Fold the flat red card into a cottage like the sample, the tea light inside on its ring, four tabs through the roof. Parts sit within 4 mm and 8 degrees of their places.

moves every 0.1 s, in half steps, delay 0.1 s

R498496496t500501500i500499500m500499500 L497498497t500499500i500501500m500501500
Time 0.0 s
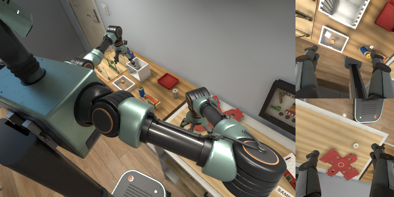C548 R521687358500600500412500547126t500425646i512574647m488574647e533601284 L425687504499600500588500453126t500575645i512426647m488426647e388634434

R516500512506514500500t500509500i500491500m500491500 L490498502501504496500t500491500i500509500m500509500
R543504536514538502500t500512500i500488500m500488500 L480500507501512490500t500488500i500512500m500512500
R553506554519552506500t500511500i500489500m500489500 L475500510502518486500t500489500i500511500m500511500
R554508560520556510500t500508499i500490499m500490499 L474500511502520486500t500491500i500511500m500511500
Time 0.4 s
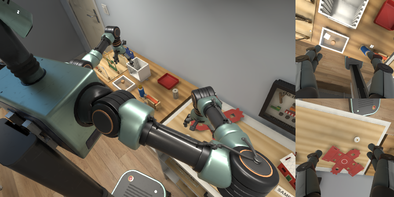C548 R527688363499600506421495562112t500435646i512564647m488564647e530607282 L423687505504600500586497448113t500566646i512436647m488436647e385635434

R545512566520556513500t500507500i500489500m500489500 L472500510504520487500t500493500i500511500m500511500
R534514566519552518500t500506500i500489500m500489500 L474498511505518486500t500494500i500511500m500511500
R520516576518550525500t500506500i500488500m500488500 L473498508505520486500t500494500i500504500m500504500
R508518586517550529500t500507500i500489500m500489500 L473494508505520488500t500494500i500504500m500504500
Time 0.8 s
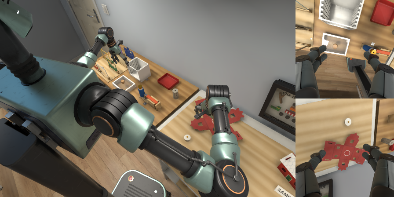C548 R536691378492597522454477586091t500443646i512552647m488552647e522630286 L418688508515599502576490436092t500557646i512448647m488448647e378638434

R493516591515544530500t500508500i500489500m500489500 L475492507505520488500t500502500
R479512597514540535500t500508500i500488500m500488500 L475492507507520487500t500493501i500510500m500510500
R466506599511532535500t500508500i500488500m500488500 L475492507508520488500t500497500i500501500m500501500
R459502595508524532500t500509500i500488500m500488500 L475490504508518488500t500495500i500503500m500503500
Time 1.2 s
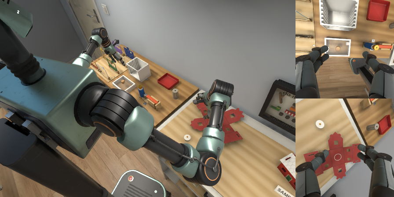C548 R534695399477590537490460591070t500452646i512538647m488538647e513648303 L413686510523597504565487425083t500553647i512453647m488453647e371641434

R452496594508518532500t500509500i500488500m500488500 L476488502508520488500t500499499i500496500m500496500
R447490587506514529500t500509500i500488500m500488500 L477488501508520491500t500500499
R443484586504512528500t500512500i500487500m500487500 L480486501511520491500
R439480585504508528500t500512500i500489500m500489500 L482486499509520490500
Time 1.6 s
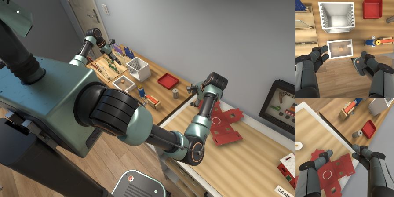C548 R523694419462581545512457589045t500462646i512525647m488525647e505656323 L409684511531595506552488415082t500550646i512451647m488451647e364643434

R437478581504504528500t500512500i500494500m500494500 L479486500509520490500
R434474575502502524500t500513500i500496500m500496500 L480484498511518491500
R431468572501500523500t500513500 L483484495510518493500
R429464571501500523500t500506498i500493498m500493498 L483482495510520493500
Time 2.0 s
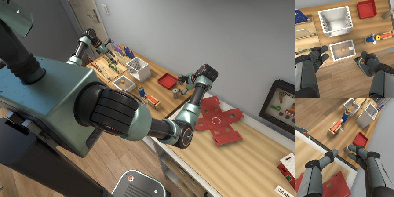C548 R509689437448571547523458588022t500477646i512516647m488516647e498657340 L405681511539592508539492408083t500550645i512450647m488450647e357644433

R429462565501498523500t500504500i500499500m500499500 L484482494511520494500
R426460563500496521500t500502500 L484482494512520492500
R425456558499494518500 L486482492512520492500
R423454554499492518500 L486482492511520494500
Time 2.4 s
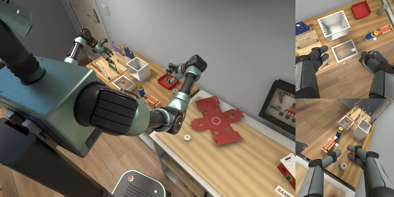C548 R493681452436562546528463589014t500483646i512514647m488514647e491655355 L402678511545589509524498403083t500550645i512450647m488450647e351645432

R419452550499492518500 L487480491511520494500
R419450547498492517500 L487480491511520494500
R442462531498492511500 L491486489508514494500
R474480511 L495492493
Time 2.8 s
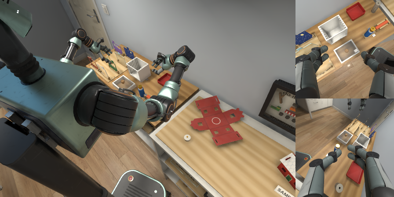C548 R476671463426554541526468591014t500484646i512515647m488515647e484650367 L399674509550586509510505401083t500550645i512450647m488450647e345645431

hold
hold
hold
hold
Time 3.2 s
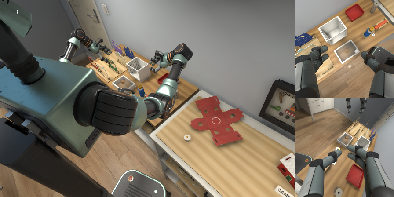C548 R474670464425553540526468591014t500484646i512515647m488515647e483648369 L399674509551586509509506401083t500550645i512450647m488450647e344645431

hold
R500496494 L498496496
hold
hold
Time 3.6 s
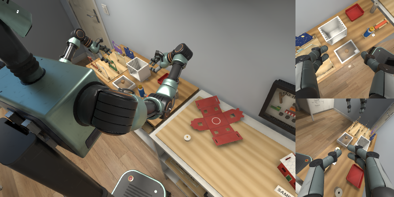C548 R474669463425553540526468591014t500484646i512515647m488515647e483648369 L399674509551586509509506401083t500550645i512450647m488450647e343645431

hold
B499498497
B498492487
B495485475
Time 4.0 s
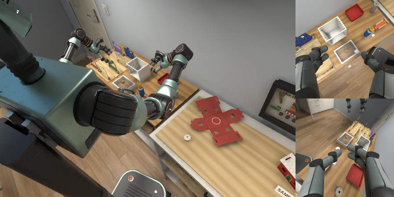C548 R475669463426554540526468591014t500484646i512515647m488515647e483649368 L400674509551586509508506400083t500550645i512450647m488450647e344645431

L507494493501502501500 B492477462
L511492488 B490470451
L508492488501500501500 B488463441
B486460434
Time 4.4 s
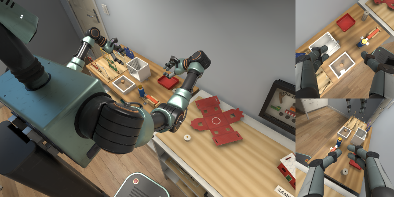C548 R498669444431554549537468587014t500484646i512515647m488515647e493649352 L430674499552586502495506400083t500550645i512450647m488450647e361645429

B484457428
B482454423
B482454423
B482455424
